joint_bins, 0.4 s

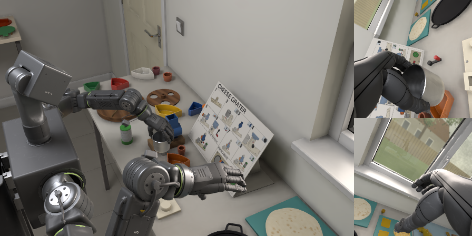R joints 107 100 -51 120 90 -82 37, 372 -426 554, 46 10 -88, 87 -23 43, 72, tips 13 -3 105, 18 82 105, 3 81 105, -10 82 102, -24 82 89. L joints 42 58 -44 123 62 -63 -2, 488 178 209, 20 6 -98, -61 79 -7, 64, tips 13 -1 104, 18 -78 105, 3 -78 105, -11 -73 102, -23 -74 92. Torso joints 829. Base. Camera 48 -899 1151, 35 73 -59, 90 -44 -2

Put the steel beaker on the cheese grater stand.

66 153 192 102 159 129 55 227 128 128 128 128 128 128 128 128 128 128 128 128 128 128 128 66 152 131 137 81 174 150 156 128 128 128 128 128 128 128 128 128 128 128 128 128 128 128 128 128 128 128
